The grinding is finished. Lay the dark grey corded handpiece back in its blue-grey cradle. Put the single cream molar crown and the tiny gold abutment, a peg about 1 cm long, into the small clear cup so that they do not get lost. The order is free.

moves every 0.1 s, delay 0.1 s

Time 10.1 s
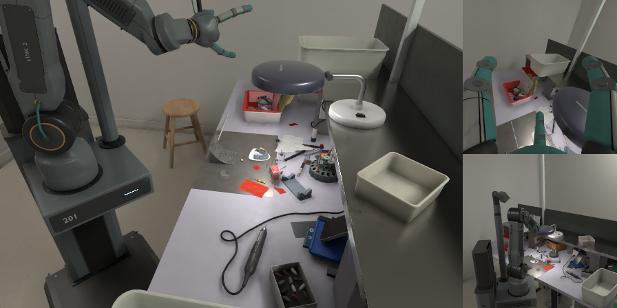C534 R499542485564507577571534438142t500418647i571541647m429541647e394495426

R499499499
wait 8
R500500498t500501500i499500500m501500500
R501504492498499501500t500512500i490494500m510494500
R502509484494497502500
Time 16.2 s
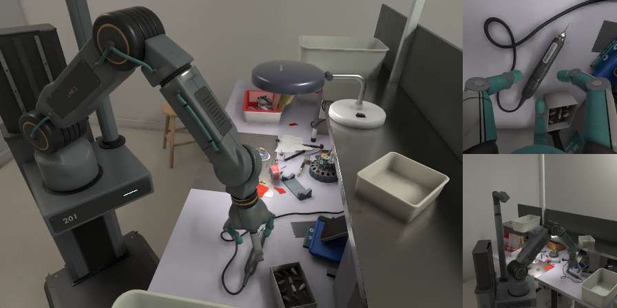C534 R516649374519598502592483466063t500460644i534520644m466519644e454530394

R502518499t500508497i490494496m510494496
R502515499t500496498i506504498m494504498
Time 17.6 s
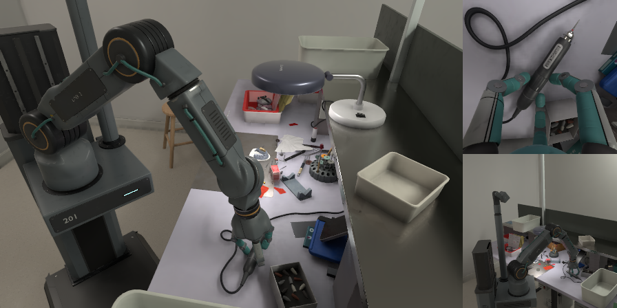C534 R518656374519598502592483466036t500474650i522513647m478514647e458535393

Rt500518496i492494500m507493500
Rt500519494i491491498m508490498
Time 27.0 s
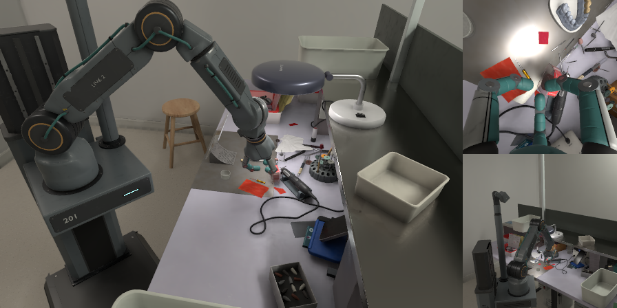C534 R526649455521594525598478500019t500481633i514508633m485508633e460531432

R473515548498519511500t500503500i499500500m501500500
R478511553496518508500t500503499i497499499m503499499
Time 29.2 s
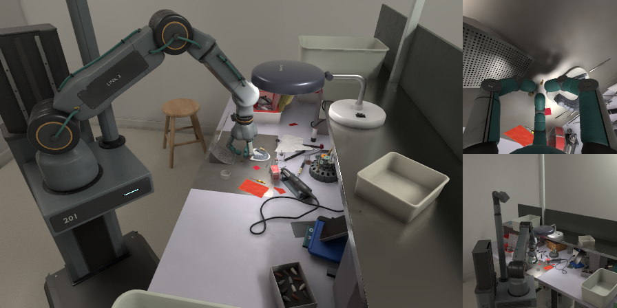C534 R512658487501600507600500491017t500484632i514508633m486508633e460541458

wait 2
R500501501
R500503501
R500505501
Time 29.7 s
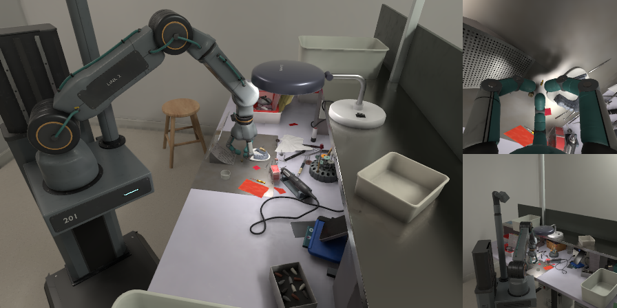C534 R513658487501600507600500491017t500484632i514508633m486508633e460542459

R500505500
R500505500
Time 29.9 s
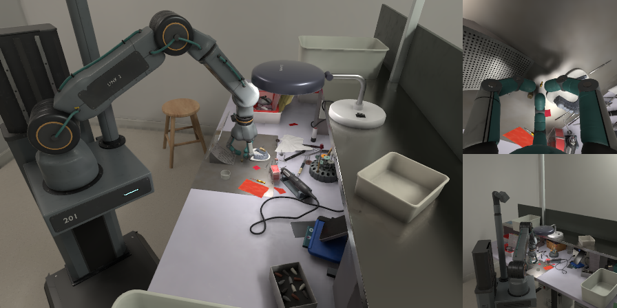C534 R513659488501600507600500491017t500484632i514508633m486508633e460542459

R500505500
R499505500
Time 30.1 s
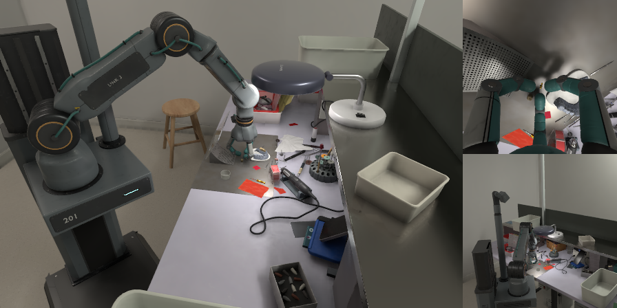C534 R513660488501600507600500491017t500484632i514508633m486508633e461543459

R499505499
R499505499
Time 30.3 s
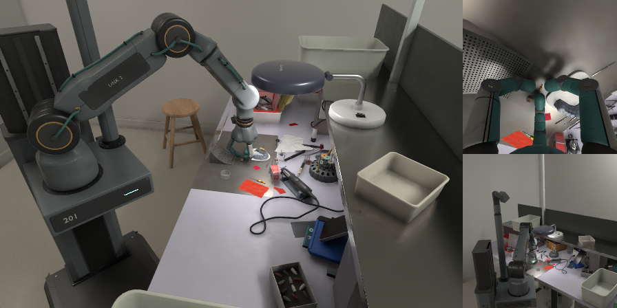C534 R513661488501600507600500491017t500484632i514508633m486508633e461543459

R499505499
R499499499
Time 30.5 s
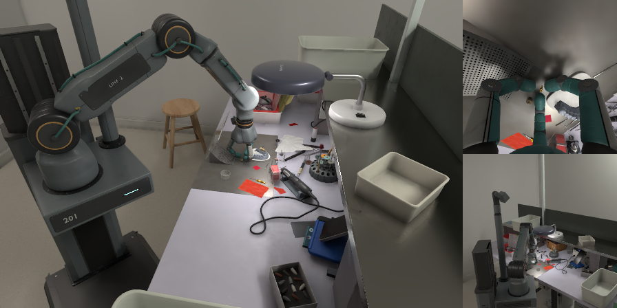C534 R513662488501600507600500491017t500484632i514508633m486508632e461544460

hold
hold
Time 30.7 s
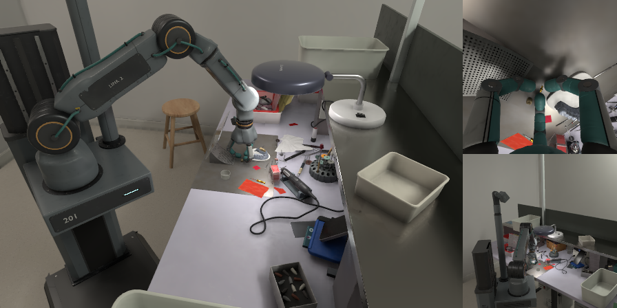C534 R513662488501600507600500491016t500484632i514508633m486508632e461544460

hold
Rm499500501
hold
Rt500502500i498499500m501499501
Rt500505500i496497500m504497500
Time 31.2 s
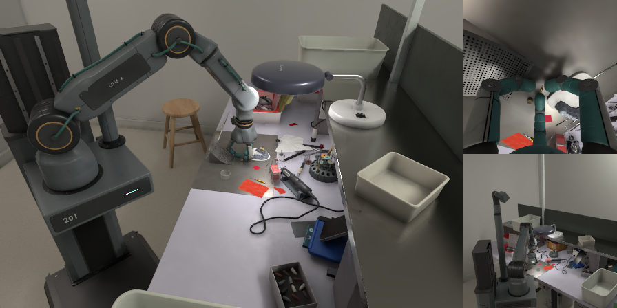C534 R513662488501600507600500491017t500484632i514508633m486508632e461544459

hold
Rt500504500i496497500m504497500
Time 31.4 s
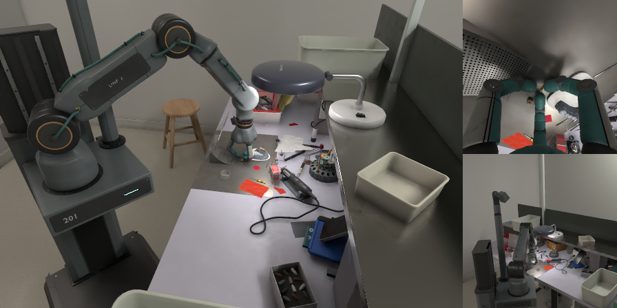C534 R513662488501600507600500491010t500488632i512506633m489506632e461544459

Rt500504500i495498500m504498500
Rt500504500i495498500m504498500
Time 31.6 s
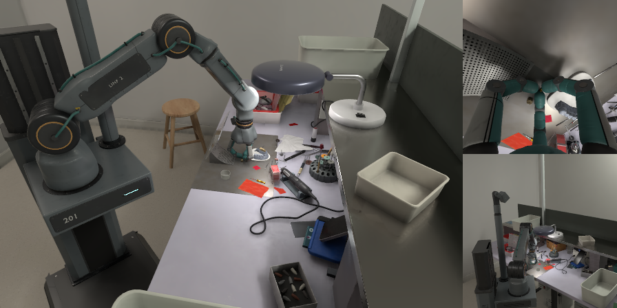C534 R513662488501600507600500491007t500489632i510505633m490505632e461544459

Rt500504500i495498500m504498500
Rt500499500i500499499m504498500
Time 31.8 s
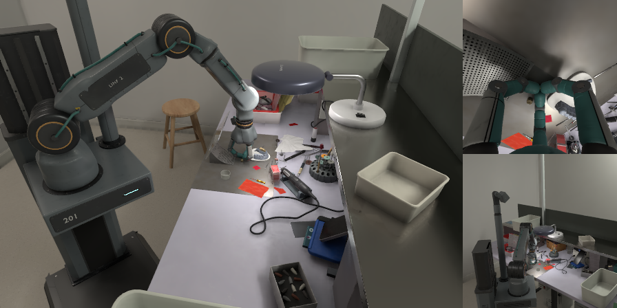C534 R513662488501600507600500491002t500491633i508505633m492504633e461544459

Rt500501499i498498498m502499499
Rt500503497i495497495m504498496
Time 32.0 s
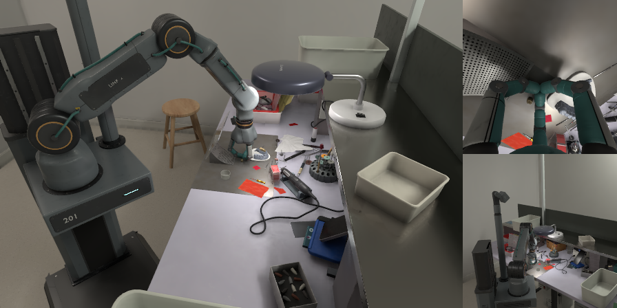C534 R513662488501600507600500491001t500491633i508504633m494504633e461544459

Ri495497496
Rt500503498i495497497m503498497
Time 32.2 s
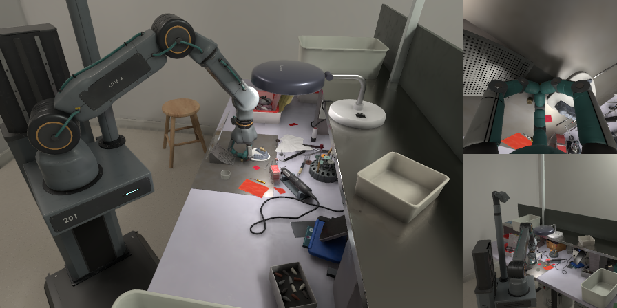C534 R513662488501600507600500491000t500491632i507504633m494504632e461544459

Rt500503499i496498498m502499499
hold
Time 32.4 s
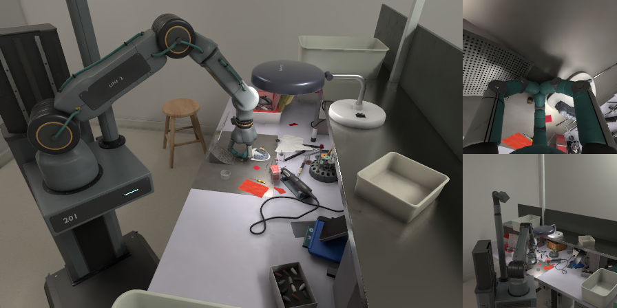C534 R513662488501600507600500491000t500491632i507504633m494504632e461544459

Ri497498498
hold
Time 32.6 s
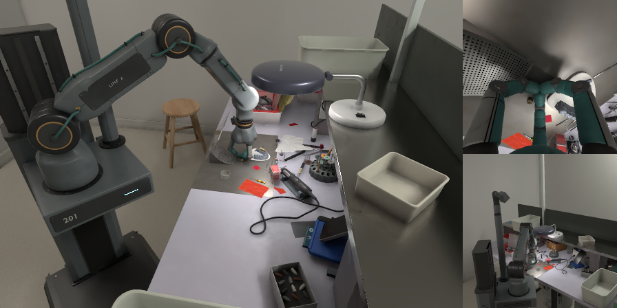C534 R513662488501600507600500491000t500491633i507504633m494504632e461544459

hold
R500497500499501500500
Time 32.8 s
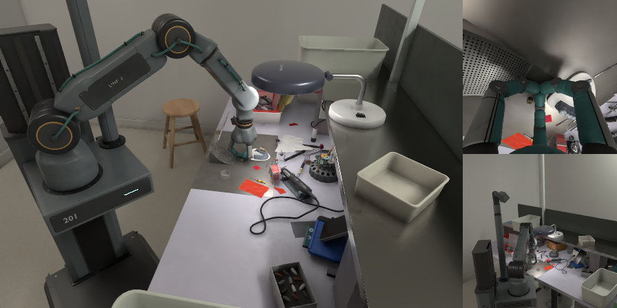C534 R513662488501600507600500491000t500491633i507504633m494504632e461544459

R500495500499502500500
R500493500498504500500
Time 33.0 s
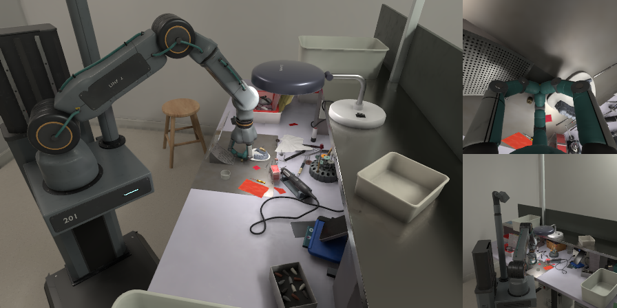C534 R513662488501600507600500491000t500491633i507504633m493504632e461544460

R499492499498505501500
R500490498497507501500
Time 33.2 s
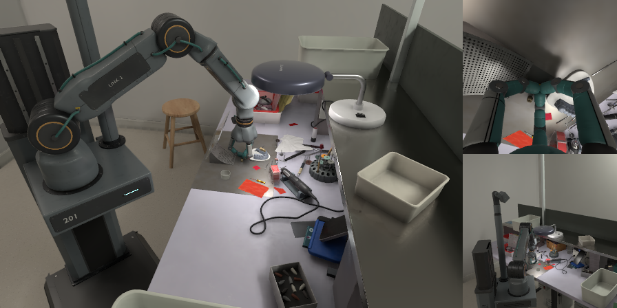C534 R513660488500600505599500487000t500492633i507504633m493504632e461543460

R500487497496510500500
R500485492495514498500
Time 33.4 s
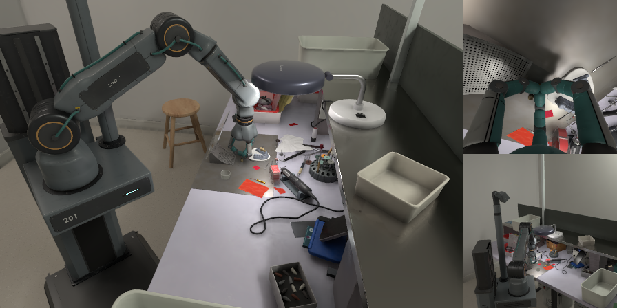C534 R513659487500600503598500482000t500492633i507504633m493504632e460542460

R500485484496515495500
R498486470503510493500
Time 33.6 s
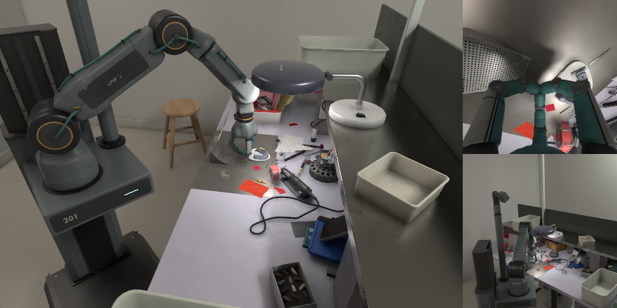C534 R513657486502600501597499476000t500492633i507504633m493504632e459541460

R495487457510502492500
R492487451515494494500
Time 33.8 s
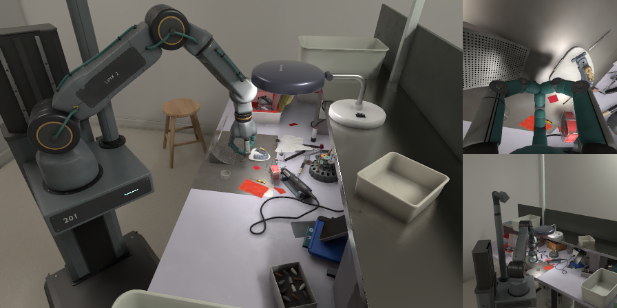C534 R513654481506600502595495470000t500492633i507504633m493504632e458538458

R491487453517489496500
R488486457517486497500
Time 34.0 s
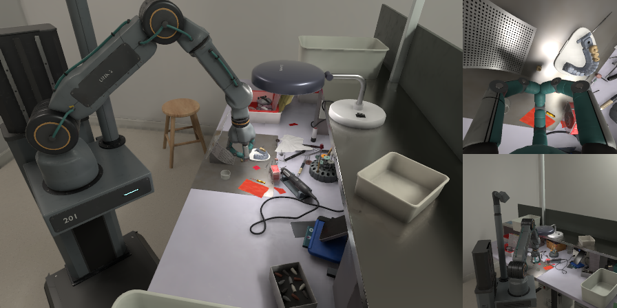C534 R511652471509598515597495475000t500492633i507504633m493504632e456530446

R483487460516484497500t500503498i496497497m504498497
R474489464514483495500
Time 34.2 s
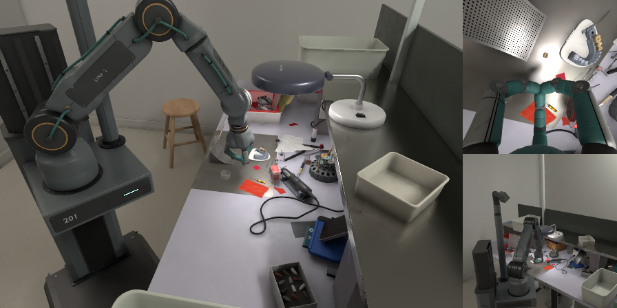C534 R510650466509597523598495481000t500492633i507504633m493504632e456529442

R467492469512482493500
R467503478509484491500
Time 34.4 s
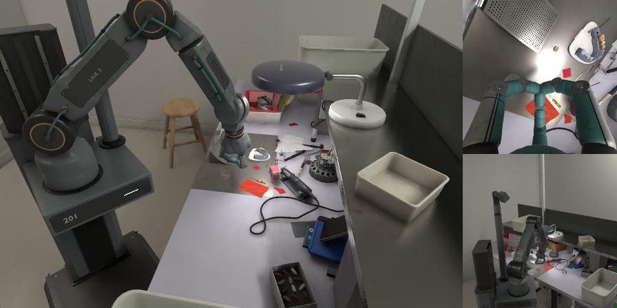C534 R504648459510594533599492493000t500492633i507504633m493504632e454524432

R473514485506486491500
R483519493503491493500
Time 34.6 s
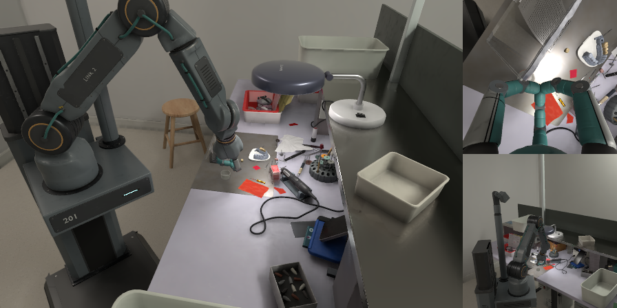C534 R500649457511592537599488499000t500492633i507504633m493504632e453523430

R491517497501494496500
R496511500500497498500
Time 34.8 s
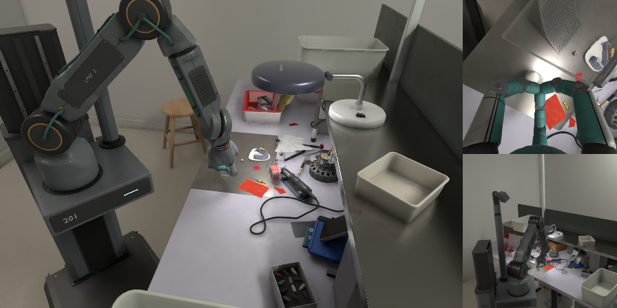C534 R497652455513591540599484504000t500492633i507504633m493504632e454524428

R499506500
R500502500
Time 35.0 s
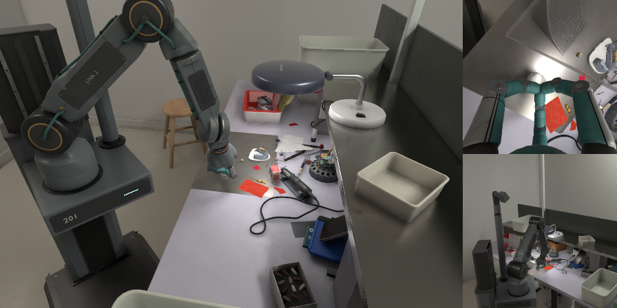C534 R497654456513591540598484506000t500492633i507504633m493504632e456526428

R500500500
hold
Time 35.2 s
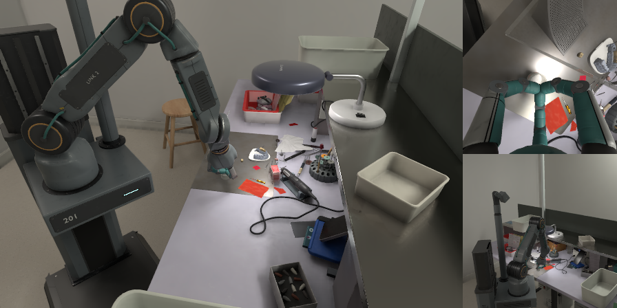C534 R497655456513591540598483506000t500492633i507504633m493504632e456526428

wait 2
Ri497497497
Rt500501499i499499499m501499499
Rt500499500i501501500m499501500
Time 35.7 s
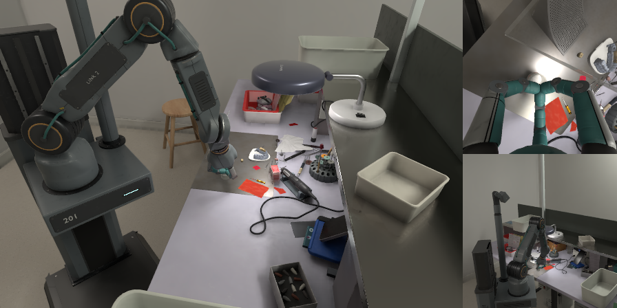C534 R497655456513591540598483506000t500492633i507504633m493504632e456526428

Rt500496500i503502500m497502500
Rt500492500i507504500m493504500
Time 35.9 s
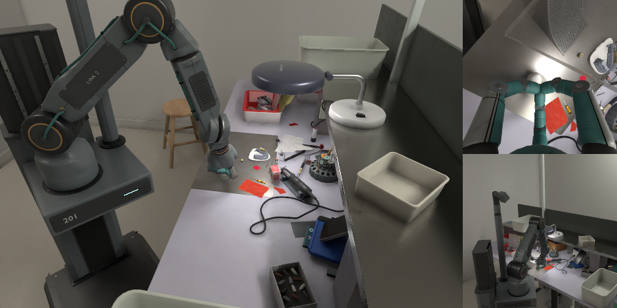C534 R497655456513591540598483506001t500491633i507504633m493504632e456526428

Rt500491500i508505500m492505500
hold
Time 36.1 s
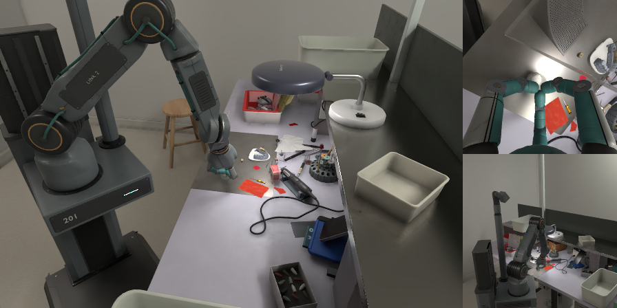C534 R497655456513591540598483506007t500488633i510506633m491506632e456526428

hold
hold
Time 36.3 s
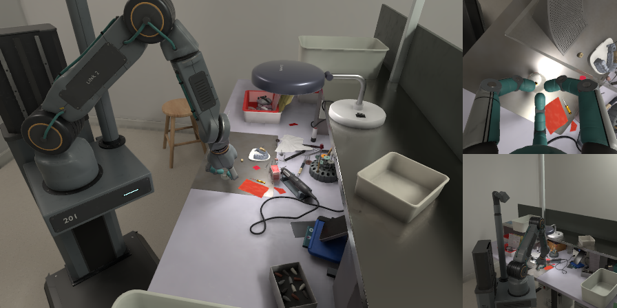C534 R497655456513591540598483506018t500482633i515509633m486508632e456526428

Rm499500500
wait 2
R499498499
R500491498500502501500
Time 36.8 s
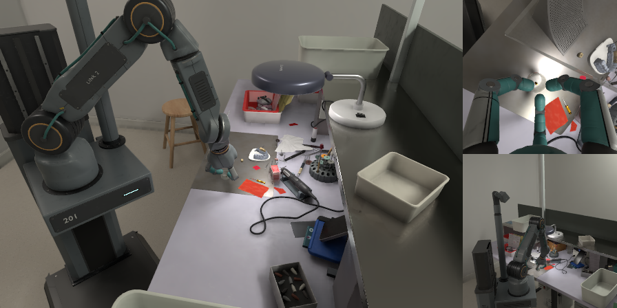C534 R497655456513591540598483506021t500481633i516510633m484509632e456526428

R502483497499504502500
R510477499498508505500
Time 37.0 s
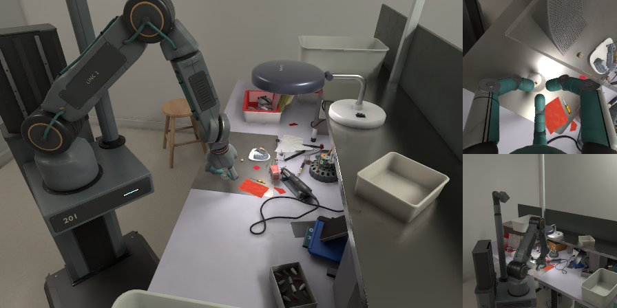C534 R497654455513591540599484506021t500481633i516510633m484509632e456526428

R518478503496512507500
R526487509492515508500
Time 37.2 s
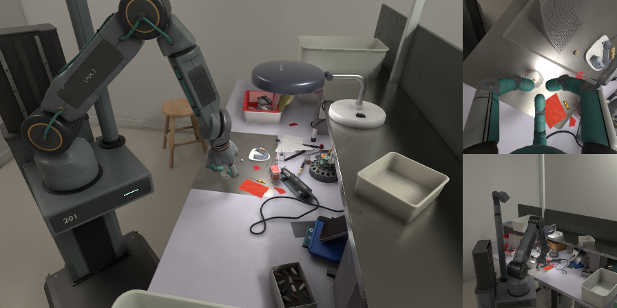C534 R498651455512592538599486502021t500481633i516510633m484509632e454524428

R529497515489517508500
R526506521487517506500
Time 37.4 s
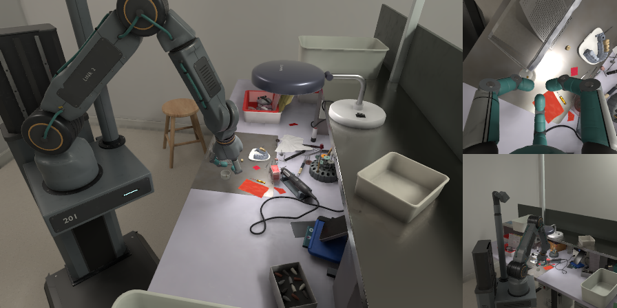C534 R503648457510594532599492492021t500481633i516510633m484509632e453524433

R521509525485516505500
R514511529483514503500
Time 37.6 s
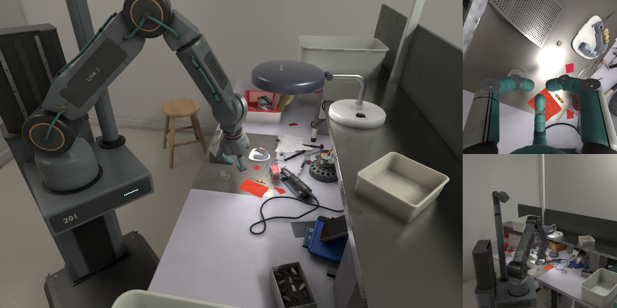C534 R507649459509596526599494485021t500481633i516510633m484509632e454525435

R509511531482512502500
R505512532480509502500
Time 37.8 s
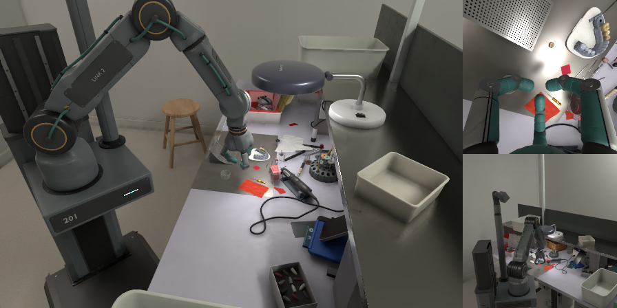C534 R510651464509598516597495478021t500481633i516510633m484509632e456528442

R502512531480505503500
R500506529481499505500
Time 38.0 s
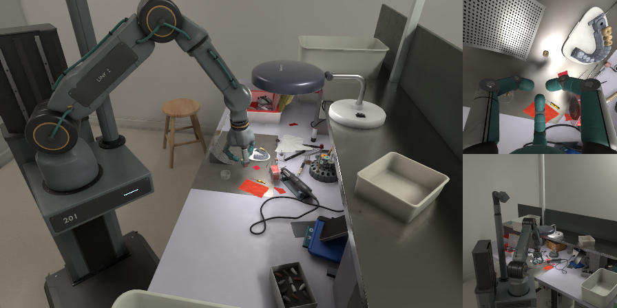C534 R511653469508600505596494473021t500481633i516510633m484509632e456531449

R499500526485493507500
R499496520492487508500
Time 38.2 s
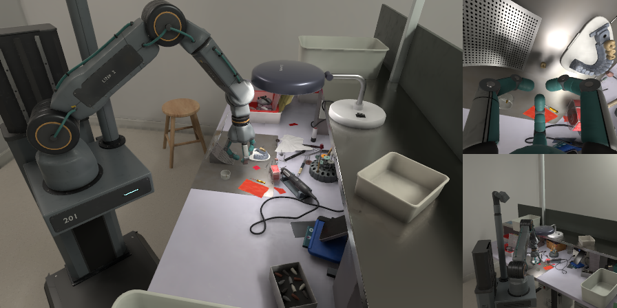C534 R511655475504599490596493474021t500481633i516510633m484509632e457538459

R500498513499483508500
R500502506505483507500
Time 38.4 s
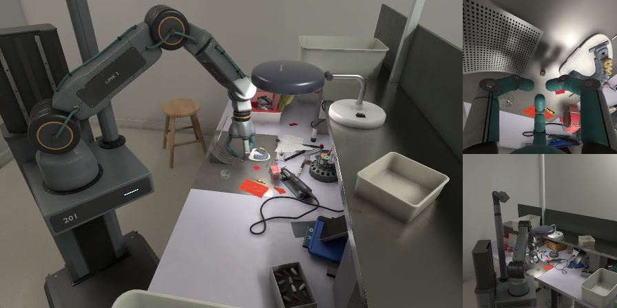C534 R511654479500599486598497482021t500481633i516510633m484509632e458540461

R500506502508485506500
R500507500508488504500
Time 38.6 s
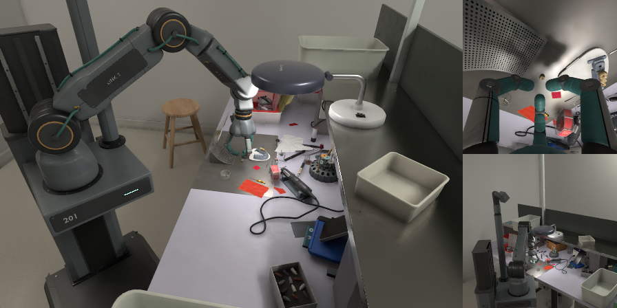C534 R511655480497599489600502492021t500481633i516510633m484509632e459541460

R500506500506491502500
R500504499504495501500
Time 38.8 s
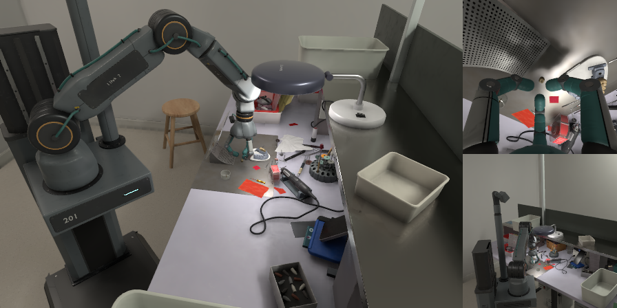C534 R511656480496600493600504499021t500481633i516510633m484509632e460542459

R500502499
R499501499501499501500
